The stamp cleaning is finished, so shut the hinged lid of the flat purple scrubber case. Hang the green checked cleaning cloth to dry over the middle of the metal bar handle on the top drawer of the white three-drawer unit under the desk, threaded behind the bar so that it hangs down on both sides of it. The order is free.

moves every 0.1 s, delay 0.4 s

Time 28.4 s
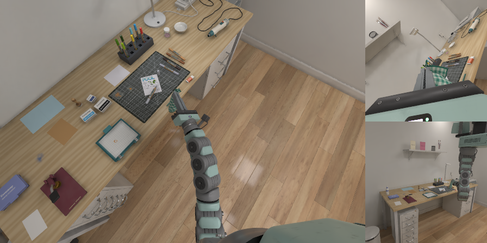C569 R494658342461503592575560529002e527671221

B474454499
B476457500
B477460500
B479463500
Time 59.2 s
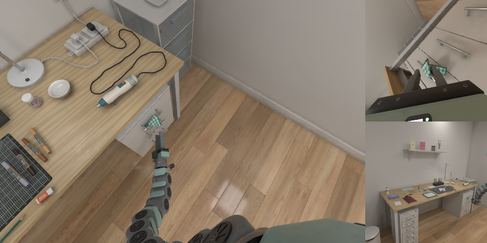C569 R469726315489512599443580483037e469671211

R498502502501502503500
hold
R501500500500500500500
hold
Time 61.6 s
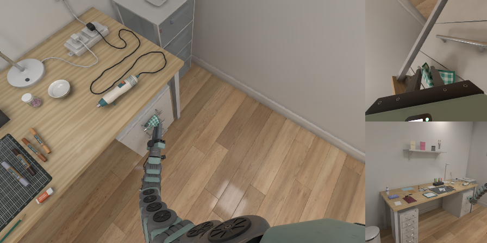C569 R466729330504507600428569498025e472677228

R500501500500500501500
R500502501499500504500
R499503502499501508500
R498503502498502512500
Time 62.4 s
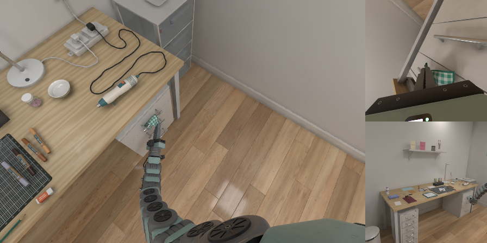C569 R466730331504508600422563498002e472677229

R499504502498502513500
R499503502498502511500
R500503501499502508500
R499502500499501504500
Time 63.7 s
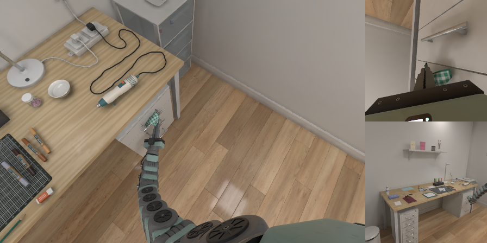C569 R465733332507516598405531502002e471675231

hold
hold
hold
hold
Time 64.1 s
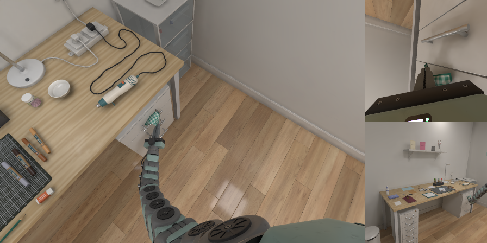C569 R465734333507516599405531502002e473677232

hold
R499500500
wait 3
R500500500500500500522
hold
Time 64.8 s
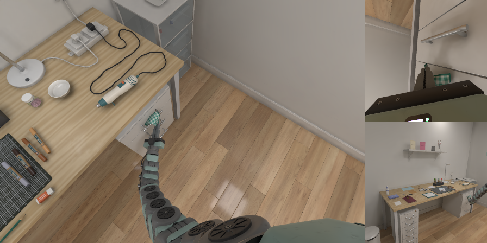C569 R464734333507516598405531502002e473677232

hold
hold
hold
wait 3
R500500499
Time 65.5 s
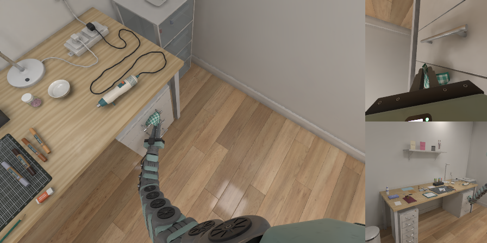C569 R464734333507516598405531502019e473677232

R501499494
R502497488500500500531
R503496482
R506495477
R512490468
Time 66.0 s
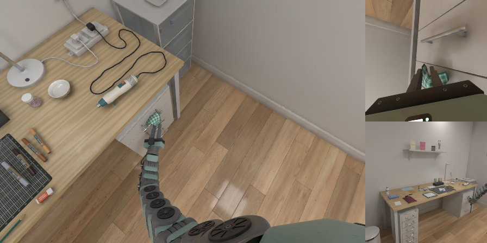C569 R465734332507516599405531502024e472677231

R518486460
R522484457
R521485461
R517488470
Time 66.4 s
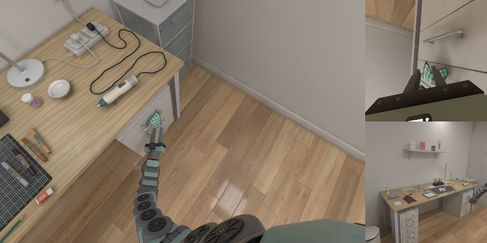C569 R467732324506516599405530501040e468674224

R512491478
R507494489
hold
hold
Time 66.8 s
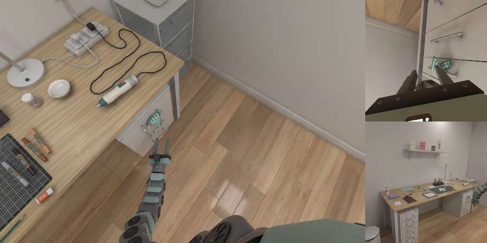C569 R475726307505517598405531500055e465668206

hold
hold
hold
hold
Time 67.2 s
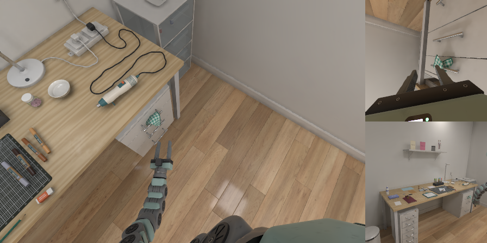C569 R478724302507516598405531501055e464666200

hold
hold
hold
hold
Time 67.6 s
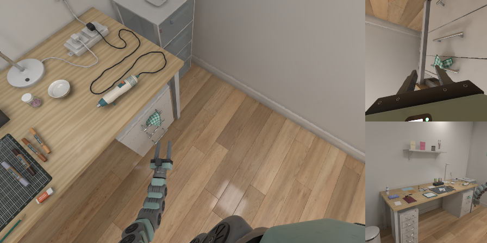C569 R478724302507516599405531502055e464666201

hold
hold
hold
hold
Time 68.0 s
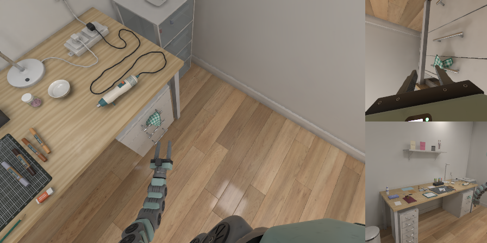C569 R478724302507516599405531502055e464666201

done
